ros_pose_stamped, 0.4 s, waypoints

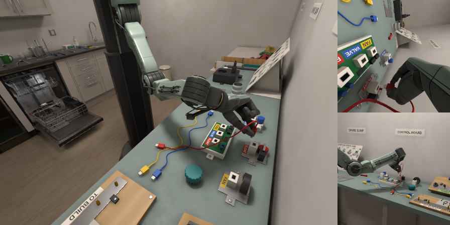R 811 111 102, 68 30 -67, -36 93 4, 5, tips 22 39 148, 23 72 150, 8 54 76, -14 51 67. Base. Camera 1008 -336 459, -72 42 -56, 54 84 -6
pose: {position: {x: 0.8108, y: 0.1107, z: 0.1025}, orientation: {x: -0.160, y: 0.899, z: 0.094, w: 0.396}}
gripper: {position: 0.0047}
thumb: {thumb_x: 0.0219, thumb_y: 0.0391, thumb_z: 0.1479}
index: {index_x: 0.0233, index_y: 0.0716, index_z: 0.1505}
middle: {middle_x: 0.0081, middle_y: 0.0542, middle_z: 0.0756}
ring: {ring_x: -0.0136, ring_y: 0.0514, ring_z: 0.0674}
base: {forward: 0.0000, left: 0.0000, turn_left: 0.000}

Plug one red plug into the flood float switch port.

pose: {position: {x: 0.8215, y: 0.1127, z: 0.0875}, orientation: {x: -0.181, y: 0.887, z: 0.086, w: 0.416}}
gripper: {position: 0.0000}
thumb: {thumb_x: 0.0249, thumb_y: 0.0521, thumb_z: 0.1449}
index: {index_x: 0.0233, index_y: 0.0576, index_z: 0.1455}
middle: {middle_x: 0.0081, middle_y: 0.0534, middle_z: 0.0760}
ring: {ring_x: -0.0136, ring_y: 0.0506, ring_z: 0.0678}
base: {forward: 0.0001, left: 0.0000, turn_left: 0.001}
